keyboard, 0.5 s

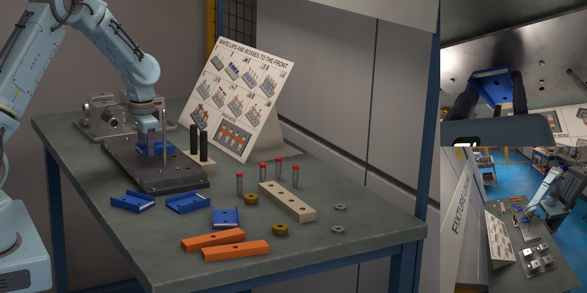R -201 639 1813, 0 100 0, -40 0 92, 58. Base. Camera 707, 0 33 94, 100 0 0

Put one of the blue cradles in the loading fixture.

> a3 f4 s4 l1 x9
